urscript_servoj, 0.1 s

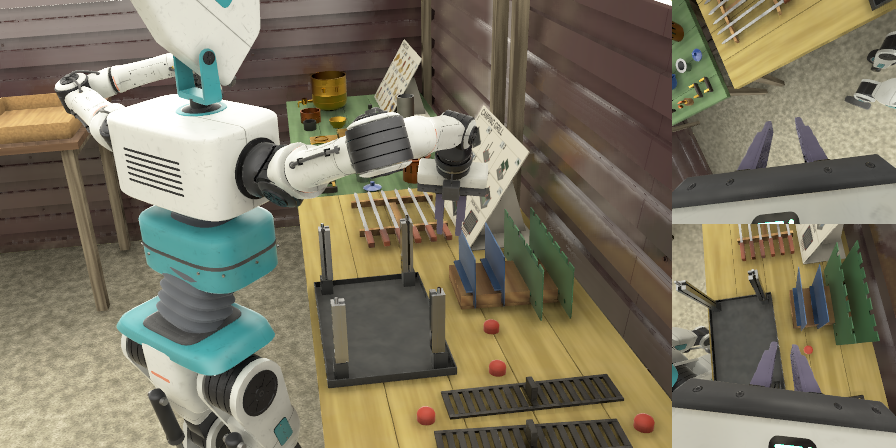R joints 37 122 -42 126 -58 56 -19, 336 -406 254, 30 23 -93, 47 -88 -7, 26. L joints 116 78 -98 124 -87 91 -15, 405 340 275, 25 0 -97, -84 -49 -21, 42. Torso joints 387. Base. Camera -848 -1127 920, 68 59 -43, 63 -77 -6
servoj([0.6481, 2.1305, -0.7315, 2.2012, -1.0189, 0.9707, -0.3380]) # right
rq_move(204) # right
servoj([2.0165, 1.3631, -1.7170, 2.1649, -1.5121, 1.5889, -0.2553]) # left
rq_move(172) # left
set_torso([0.387])
set_base([0.000, 0.000, 0.0000])

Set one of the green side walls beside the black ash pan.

servoj([0.6522, 2.1658, -0.7506, 2.1958, -1.0526, 0.9790, -0.3736]) # right
set_base([0.000, 0.000, 0.0004])
